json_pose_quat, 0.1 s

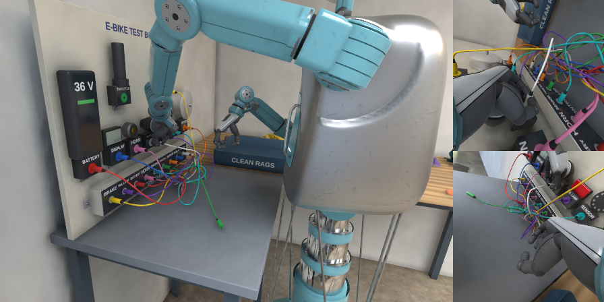R 383 -191 130, -22 9 -97, 78 61 -12, 12, tips 17 28 106, 17 66 108, 6 44 74. L 578 -2 173, 49 -3 -87, 6 100 0, 2, tips 20 -34 107, 19 -56 108, 7 -45 63. Base. Camera 119 744 429, 27 -92 -30, -96 -29 4
{"right": {"position": [0.383, -0.191, 0.130], "rotation": [0.121, -0.440, -0.890, 0.008], "gripper": 0.012, "thumb": [0.017, 0.028, 0.106], "index": [0.017, 0.066, 0.108], "middle": [0.006, 0.044, 0.074]}, "left": {"position": [0.578, -0.002, 0.173], "rotation": [0.251, 0.029, 0.967, -0.009], "gripper": 0.002, "thumb": [0.020, -0.034, 0.107], "index": [0.019, -0.056, 0.108], "middle": [0.007, -0.045, 0.063]}, "base": [0.000, 0.000, 0.000]}

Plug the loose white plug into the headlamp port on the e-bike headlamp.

{"right": {"position": [0.382, -0.192, 0.129], "gripper": 0.013}, "left": {"position": [0.580, -0.002, 0.172], "rotation": [0.251, 0.027, 0.968, -0.008], "gripper": 0.001, "thumb": [0.021, -0.045, 0.101], "index": [0.021, -0.045, 0.101]}}
